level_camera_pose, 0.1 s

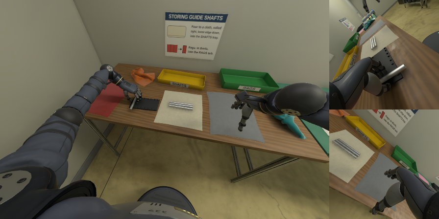R 306 363 287, 0 100 0, 21 0 98, 96, tips 15 -12 123, 21 106 124, 4 106 125, -13 107 122, -28 104 102. L -199 492 521, 5 100 -1, -99 5 15, 29, tips 15 -25 124, 21 -69 125, 4 -69 125, -12 -69 121, -28 -72 109. Base. Head 12 48. Camera 1364, 0 74 67, 100 0 0
R577591322500600500521500598096t500500500i500500500m500500500r500500500l500500500 L450623380505600499401505515029t500500500i500500500m500500500r500500500l500500500 B500500500 E500500

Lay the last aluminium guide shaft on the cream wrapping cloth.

L450623380505600499401505515024t500497500i500501500m500501500r500503500l500503500
